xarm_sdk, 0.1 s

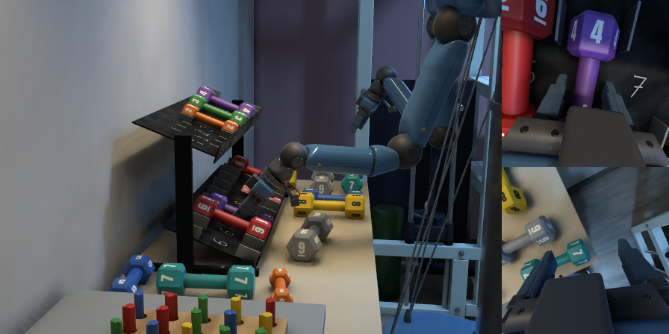R 369 -402 213, 47 -10 -88, -20 -98 0, 94. L 632 428 84, 67 4 -75, 6 -100 0, 54. Base. Camera 230 2139 587, 21 -96 -21, -98 -21 0
right.set_servo_cartesian([368.6, -402.2, 213.3, 179.9, -28.6, -11.6])
right.set_gripper_position(850)
left.set_servo_cartesian([632.1, 427.6, 84.4, -179.9, -41.8, 3.4])
left.set_gripper_position(485)
base.move(0.0, 0.0, 0.0)

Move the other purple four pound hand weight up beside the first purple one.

right.set_servo_cartesian([368.6, -402.1, 213.4, 179.9, -28.6, -11.6])
left.set_servo_cartesian([632.1, 427.6, 84.2, -179.9, -41.8, 3.5])
left.set_gripper_position(131)
base.move(0.1, 0.0, 0.0)
